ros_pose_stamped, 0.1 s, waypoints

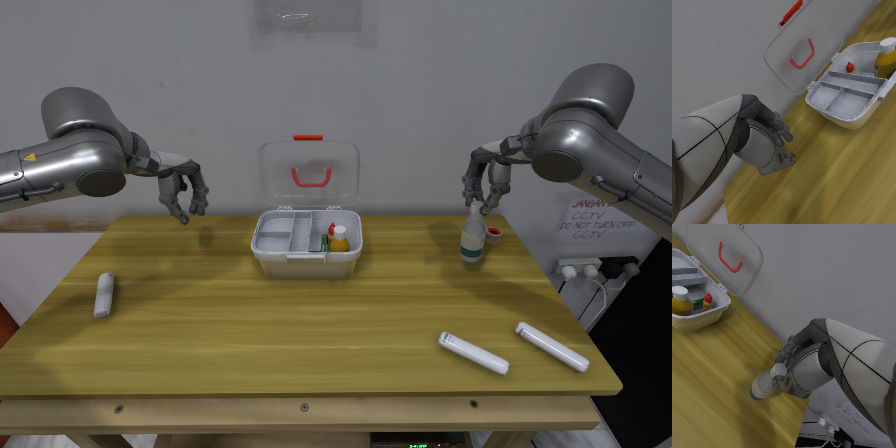R 666 -210 943, -1 -1 -100, 95 31 -1, 14, tips 16 36 134, 26 68 136, 6 64 134, -11 47 60. L 635 331 912, 0 0 -100, -96 27 0, 18, tips 16 -34 134, 25 -68 136, 6 -68 136, -11 -44 72. Base. Head 5 37. Camera 142 8 1274, 80 7 -60, 9 -100 0
right_pose: {position: {x: 0.6655, y: -0.2100, z: 0.9427}, orientation: {x: -0.587, y: -0.809, z: 0.005, w: 0.002}}
right_gripper: {position: 0.0137}
right_thumb: {thumb_x: 0.0161, thumb_y: 0.0358, thumb_z: 0.1340}
right_index: {index_x: 0.0257, index_y: 0.0679, index_z: 0.1355}
right_middle: {middle_x: 0.0061, middle_y: 0.0635, middle_z: 0.1343}
right_ring: {ring_x: -0.0107, ring_y: 0.0467, ring_z: 0.0601}
left_pose: {position: {x: 0.6350, y: 0.3312, z: 0.9118}, orientation: {x: 0.603, y: -0.798, z: -0.002, w: 0.000}}
left_gripper: {position: 0.0176}
left_thumb: {thumb_x: 0.0158, thumb_y: -0.0339, thumb_z: 0.1343}
left_index: {index_x: 0.0253, index_y: -0.0678, index_z: 0.1358}
left_middle: {middle_x: 0.0064, middle_y: -0.0676, middle_z: 0.1356}
left_ring: {ring_x: -0.0106, ring_y: -0.0436, ring_z: 0.0715}
base: {forward: 0.0000, left: 0.0000, turn_left: 0.000}
head: {pan: 0.087, tilt: 0.641}

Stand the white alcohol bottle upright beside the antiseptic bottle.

right_pose: {position: {x: 0.6757, y: -0.1595, z: 0.9481}, orientation: {x: -0.518, y: -0.855, z: 0.002, w: 0.005}}
right_gripper: {position: 0.0000}
right_thumb: {thumb_x: 0.0171, thumb_y: 0.0504, thumb_z: 0.1286}
right_index: {index_x: 0.0240, index_y: 0.0589, index_z: 0.1330}
right_middle: {middle_x: 0.0067, middle_y: 0.0594, middle_z: 0.1323}
left_pose: {position: {x: 0.6345, y: 0.3310, z: 0.9121}, orientation: {x: 0.603, y: -0.798, z: -0.001, w: 0.001}}
left_gripper: {position: 0.0177}
left_thumb: {thumb_x: 0.0162, thumb_y: -0.0336, thumb_z: 0.1344}
left_index: {index_x: 0.0254, index_y: -0.0680, index_z: 0.1358}
left_middle: {middle_x: 0.0064, middle_y: -0.0678, middle_z: 0.1356}
left_ring: {ring_x: -0.0109, ring_y: -0.0427, ring_z: 0.0712}
base: {forward: -0.0001, left: 0.0000, turn_left: 0.000}
head: {pan: 0.069, tilt: 0.642}
